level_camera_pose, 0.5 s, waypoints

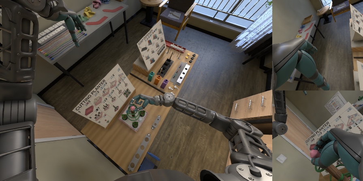R -17 546 130, -76 14 -64, -65 -9 75, 20, tips 17 29 124, 24 65 125, 7 63 125, -10 43 55. L -270 294 421, 0 100 0, -1 0 -100, 96, tips 15 12 123, 21 -106 124, 4 -106 125, -13 -107 122. Base. Head -10 66. Camera 894, 0 91 41, 100 0 0
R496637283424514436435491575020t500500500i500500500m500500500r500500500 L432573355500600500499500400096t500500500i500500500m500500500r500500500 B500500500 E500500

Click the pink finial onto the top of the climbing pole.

R496641282424515436435491575004t501526490i498485496m499488495 E501500
